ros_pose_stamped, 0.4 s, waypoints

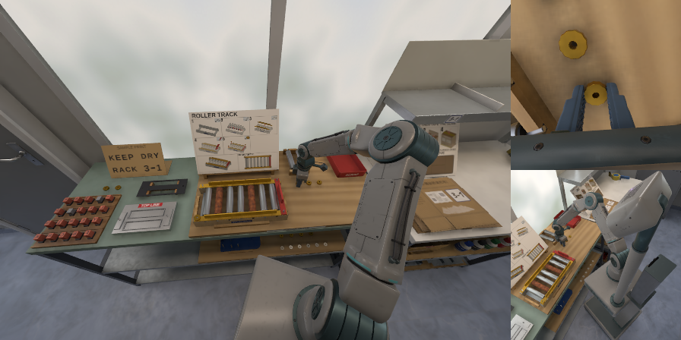R 581 129 34, 0 0 -100, -99 -10 0, 23. Base. Head 18 48. Camera -1 174 732, 64 21 -74, 31 -95 0
pose: {position: {x: 0.5812, y: 0.1286, z: 0.0344}, orientation: {x: 0.742, y: -0.671, z: -0.001, w: 0.002}}
gripper: {position: 0.0235}
base: {forward: 0.0000, left: 0.0000, turn_left: 0.000}
head: {pan: 0.314, tilt: 0.837}

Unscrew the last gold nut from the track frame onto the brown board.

pose: {position: {x: 0.5814, y: 0.1287, z: 0.0461}, orientation: {x: 0.742, y: -0.671, z: -0.001, w: 0.002}}
gripper: {position: 0.0345}
base: {forward: 0.0000, left: 0.0001, turn_left: 0.000}
